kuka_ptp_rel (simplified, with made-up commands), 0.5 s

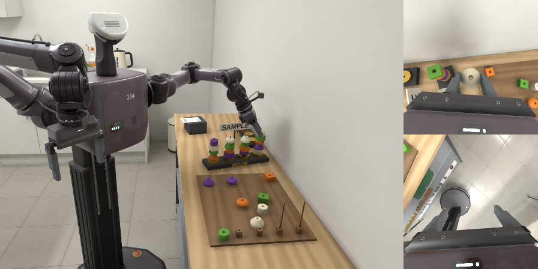R joints 9 137 19 129 -74 53 141, 331 -293 318, 0 0 -100, 0 -100 0, 110. L joints 77 105 -68 121 -73 -18 -43, 423 525 197, 48 31 -82, 55 -84 1, 44. Torso joints 730. Base. Camera 994 -640 702, -57 73 -38, 78 62 3

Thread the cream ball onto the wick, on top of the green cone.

R: PTP_REL {A1 -0.17, A2 -0.23, A3 -0.10, A4 0.21, A5 0.19, A6 -0.38, A7 0.24}
L: PTP_REL {A1 -1.75, A2 8.35, A3 2.57, A4 -10.61, A5 0.82, A6 4.40, A7 -6.95}
L: GRIP(34.5)
SET_torso({t1 2.2})
